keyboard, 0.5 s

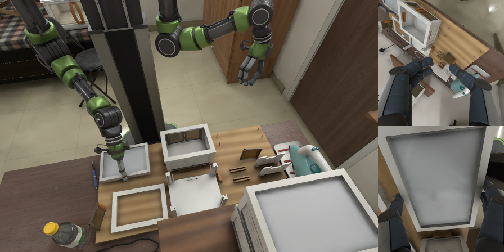R -288 799 407, -1 100 3, -20 -3 98, 126, tips 0 -82 142, 12 82 142, -12 83 142. L 221 529 605, -26 84 -47, 75 48 45, 32, tips 0 25 146, 12 -24 147, -12 -24 146. Base. Camera 842, -1 80 60, 100 1 0

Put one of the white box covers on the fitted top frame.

R> r3 thumb 0 10 3 index 0 -9 4 middle 0 -9 4
